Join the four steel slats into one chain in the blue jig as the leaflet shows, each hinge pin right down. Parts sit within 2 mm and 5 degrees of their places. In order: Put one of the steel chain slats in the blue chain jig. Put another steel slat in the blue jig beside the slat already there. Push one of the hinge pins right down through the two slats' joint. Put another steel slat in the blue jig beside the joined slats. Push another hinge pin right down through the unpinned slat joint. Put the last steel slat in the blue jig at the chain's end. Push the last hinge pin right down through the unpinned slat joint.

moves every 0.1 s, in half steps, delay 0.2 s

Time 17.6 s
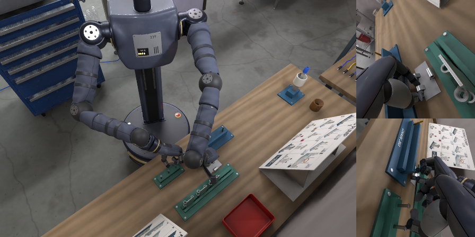C555 R500747360527583452593491536007t518531606i518562608m506544574r490541566l478539560e396716409 L535758366495600508421501438001t515465625i516442626m506456574r490460566l479461559e533683420

Lt501490497i501508497m500500498r500500498l500500498
Lt502484494i502512494m500500497r500500497
Li502513495m500500497l501500497
Lt502485495i503514495m500500497r500500497
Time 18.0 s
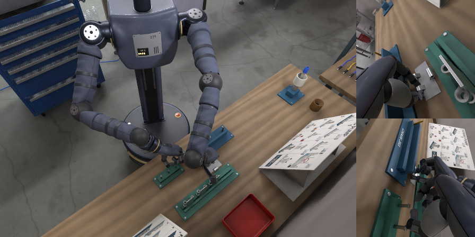C555 R500747360527583452593491536007t518531606i518562608m506544574r490541566l478539560e396716409 L535758366495600508421501438000t515464625i516444625m506456573r490460565l479461558e533683420

Lm500500497r500500497l501499498
Lt501486495i502514495m500500497l501500498
Lm500500497r500500497l500500498
hold
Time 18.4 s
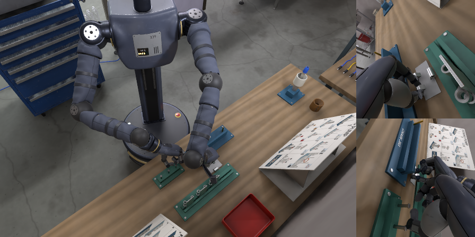C555 R500747360527583452593491536007t518531606i518562608m506544574r490541566l478539560e396716409 L535758366495600508421501438000t516462624i517444625m506456569r490460561l479460556e533683420

Lm500500497r500499497l500500498
hold
Lt502485495m500500497r500499498l500499498
L499498498501502502500
L497494500
L497488500m500499498r499499499l500499499
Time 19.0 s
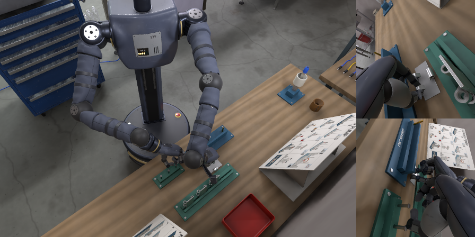C555 R500747360527583452593491536007t518531606i518562608m506544574r490541566l478539560e396716409 L535758366495600508421501438000t515462624i516444625m506456565r490459558l479460553e533683420

L500480500
L502470499e509474498
L502460499r500498499
L500444500
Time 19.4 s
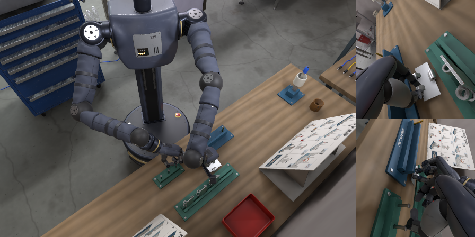C555 R500747360527583452593491536007t518531606i518562608m506544574r490541566l478539560e396716409 L534756366494600508421501439000t515462624i516444625m506455563r490459557l478459551e534682420

L500430500
L501426502
L501436502
L500462500
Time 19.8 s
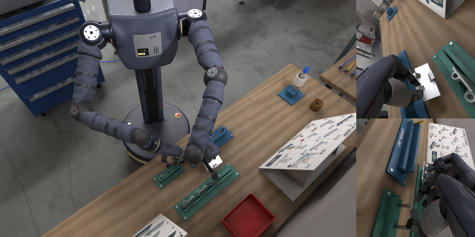C555 R500747359527583452593491536007t518531606i518562608m506544574r490541566l478539560e396717408 L535744365494600508421500439000t515462624i516444625m507455563r490457556l478459551e537674420

L500486500
hold
hold
L504496505504508502500
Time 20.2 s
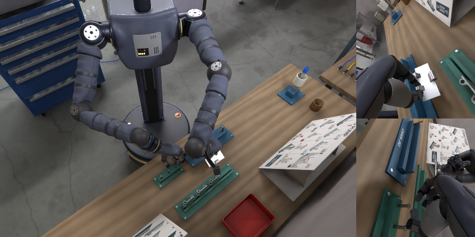C555 R500747360527583452593491536007t518531606i518562608m506544574r490541566l478539560e396717408 L535736366494600508421500439000t515462624i516444625m507455563r490457556l478459551e539669420

L507494509507518502500
L511490514510528503500e518478504
L512488516512534503500
L514488517514534502500
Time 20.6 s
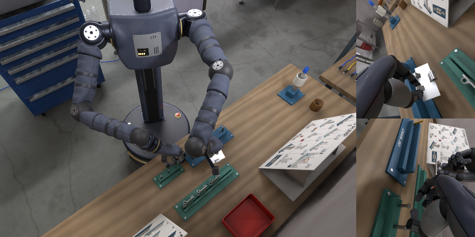C555 R500747360527583452593491536007t518531606i518562608m506544574r490541566l478539560e396717408 L536735367494599512416502446000t515462624i516444625m507455563r490457556l478459551e541668420

L513490520515534503500
L515488519515534503500
L515488519517534502500t503486495
L515488519517534502500
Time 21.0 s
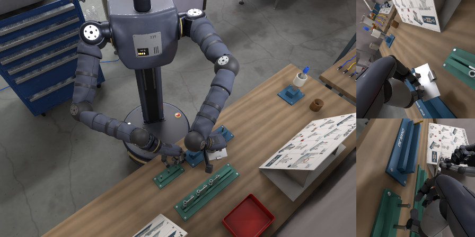C555 R500747360527584452593491536007t518531606i518562608m506544574r490541566l478539560e396716409 L539732371496597524405504470000t515462624i516444625m507455563r490457556l478459551e546663422

L513486520517534502500
L513488520518534501500e515480509
L513490520518534501500e514476512
L513490520518532501500
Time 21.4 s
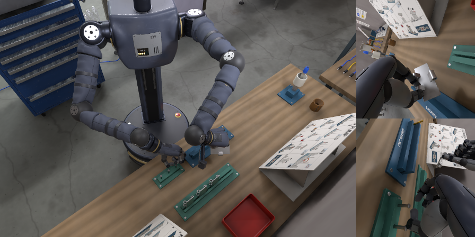C555 R500747360527583452593491536007t518531606i518562608m506544574r490541566l478539560e396716409 L542730376503593536400504496000t515462624i516444625m507455563r490457556l478459551e551660424

L513488520518532501500
L513490520518532501500
L513490520520532502500
L512490519520532500500
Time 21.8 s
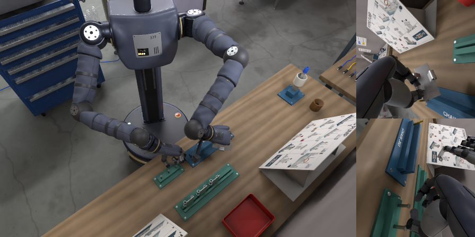C555 R500747360527583452593491536007t518531606i518562608m506544574r490541566l478539560e396717408 L546728380513587547402503521000t515462624i516444625m507455563r490457556l478459551e554656426

L513490520522532498500
L513492520522532498500
L510492520520530500500
L510492520520530500500e507480509
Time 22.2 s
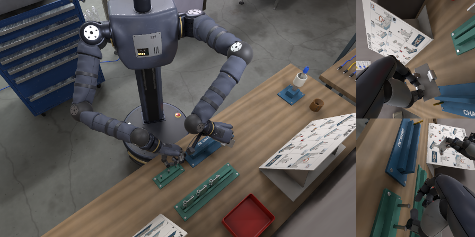C555 R500747360527583452593491536007t518531606i518562608m506544574r490541566l478539560e396717408 L549725385525579556410498544000t515462624i516444625m507455563r490457556l478459551e557653429

L512492519523530500500
L511492517523530500500
L509494518522532498500
L509494518523532497500
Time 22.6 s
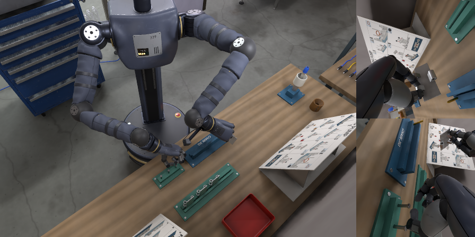C555 R500747360527583452593491536007t518531606i518562608m506544574r490541566l478539560e396717408 L552723389539570560423489562000t515462624i516444625m507455563r490457556l478459551e559649431

L511494517523530497500
L511496517523528497500
L508496517523530497500
L507496515523530497500
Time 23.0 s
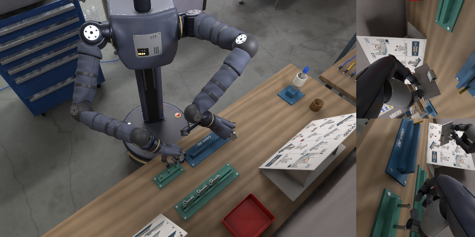C555 R500747360527583452593491536007t518531606i518562608m506544574r490541566l478539560e396717408 L555722393554558560439478576000t515462624i516444625m507455563r490457556l478459551e561647433

L507496515522530496500
L507498515522528496500e499486506
L505498513522528496500
L504498512525530496500
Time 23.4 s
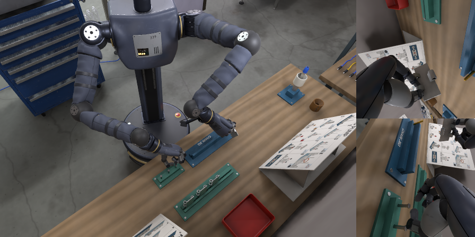C555 R500747360527583452593491536007t518531606i518562608m506544574r490541566l478539560e396717408 L557721396569546556456466583000t515462624i516444625m507455563r490457556l478459551e563645435

L503498513525530496500
L503500513523528494500
L503500510523528494500
L502502509523530494500
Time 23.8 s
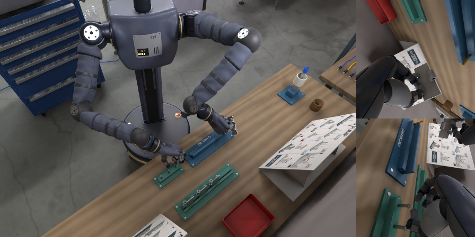C555 R500747360527583452593491536007t518531606i518562608m506544574r490541566l478539560e396717408 L559720398582535546473453584000t515462624i516444625m507455563r490457556l478459551e563643436

L500502510523530494500
L499502511522528493500
L497502510522528493500e510508503
L496504508522528493500e511512501
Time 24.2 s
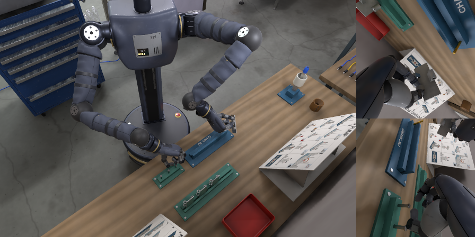C555 R500747360527583452593491536007t518531606i518562608m506544574r490541566l478539560e396717408 L559720400592523532488439578000t516462624i516444625m507455563r490457556l478459551e563642437

L497506510524528492500
L496506508524528492500e500502500
L492504506524530492500e510514503
L492506506524530492500e512516503
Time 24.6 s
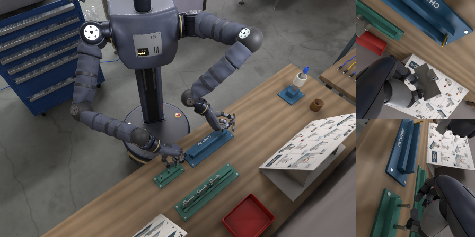C555 R500747360527584452593492536007t518531606i518562608m506544574r490541566l478539560e396716409 L559721401598513515500427568000t516462624i516444625m507455563r490457556l478459551e565643437

L493506508522528493500e504502502
L491508507522528493500e499502498
L489506506523530490500e508516501
L487508505523530490500
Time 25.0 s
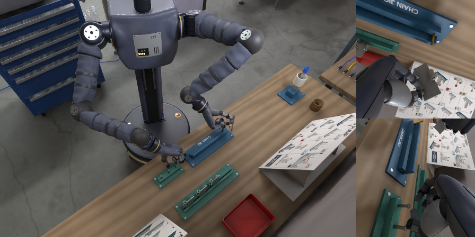C555 R500747360527584452593492536007t518531606i518562608m506544574r490541566l478539560e396717409 L558722402600506495508416553000t516462624i516444625m507455563r490457556l478459551e566645437

L488510507521528491500t501487495i503514494
L487508505520528490500e507514499
L484508505521530488500e510520500
L483510508521530488500
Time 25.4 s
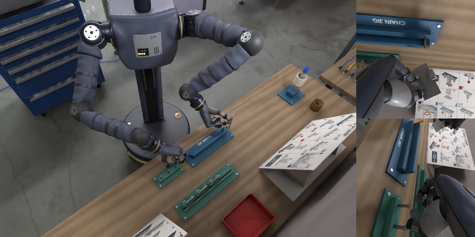C555 R500747360527584452593491536007t518531606i518562608m506544574r490541566l478539560e396717409 L555724402596502473512408536000t516462624i517444625m507455563r490457556l478459551e566646437

L482510506520530490500e500508497
L479510506520530490500e504516499
L481510508520528490500e500510497
L485508507515526490500e495504497
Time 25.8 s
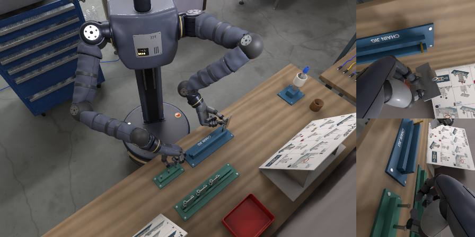C555 R500747360527583452593491536007t518531606i518562608m506544574r490541566l478539560e396716409 L550726402588500452510402519000t516462624i518445625m507455562r490457556l478459551e567649436

L487506505512520493500e499508498
L492504503508510497500e500510500
Le504504502
L500500500
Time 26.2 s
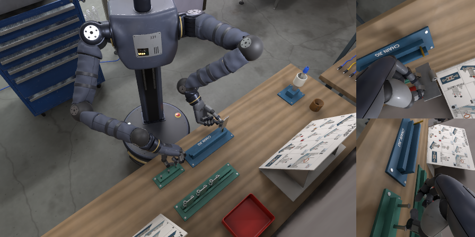C555 R500747360527583452593491536007t518531606i518562608m506544574r490541566l478539560e396717409 L547728403578500438506400507000t516462624i518445625m507455562r490457556l478459551e567651436

L500500500500500500500
L497502500500502500500
L494512499500506500500
L493524501500510497500e503528495
L496530501500508497500e512544499
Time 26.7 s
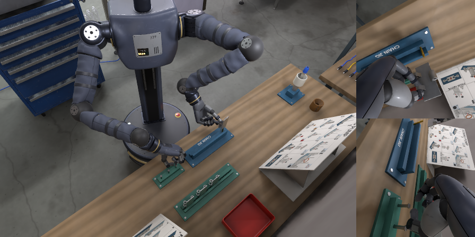C555 R500747360527583452593491536007t518531606i518562608m506544574r490541566l478539560e396717408 L547728403578501437506400506000t516462624i518445625m507455562r490457556l478459551e568652436

L500532500e509538498
L501528502e507534499
L498524501e508532501
L500520500e507528502
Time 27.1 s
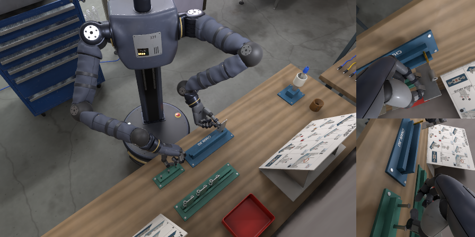C555 R500747360527584452593491536007t518531606i518562608m506544574r490541566l478539560e396717408 L546734403575500434505400506000t516462624i518445625m507455562r490457556l478459551e569659435

L502518499e508524504
L502514499
L500512500
L500510500
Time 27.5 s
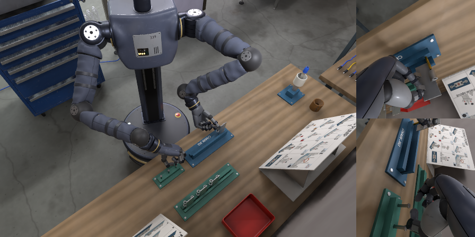C555 R500747360527583452593491536007t518531606i518562608m506544574r490541566l478539560e396717408 L546739403575500434505400506000t516462624i518445625m507455562r490457556l478459551e570666436

L498510501
L500506500
hold
hold
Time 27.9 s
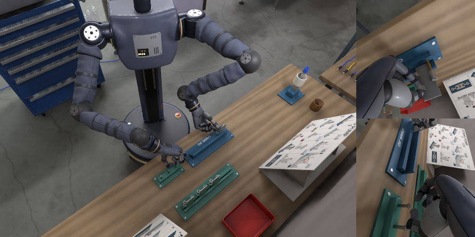C555 R500747360527583452593491536007t518531606i518562608m506544574r490541566l478539560e396717408 L546741403575500434505400506000t516462624i518445625m507455562r490457556l478459551e570668435

hold
L501506502500500503500
L501512502501500504500e513518510
L501516502e511528511
L500516500e508524507
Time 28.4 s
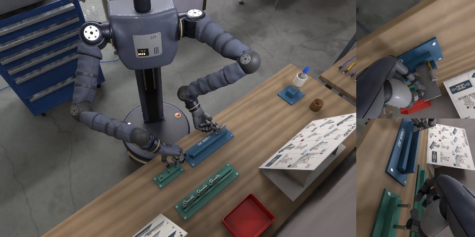C555 R500747360527583452593491536007t518531606i518562608m506544574r490541566l478539560e396717408 L546742403575500433506400506000t516462624i518445625m507455562r490457556l478459551e570668435

L500514500t502487496e502518503
L500512500
hold
hold
